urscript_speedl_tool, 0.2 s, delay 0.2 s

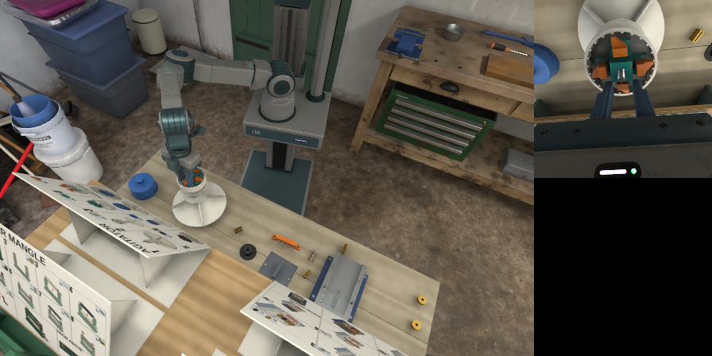R -246 758 544, -6 99 -11, 87 0 -50, 25. Camera 956, 1 81 59, 100 -2 0

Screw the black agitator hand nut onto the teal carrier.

speedl(in_tool([-0.012, 0.007, -0.097, 0.00, 0.00, -0.02]), a=5)
rq_move(197)
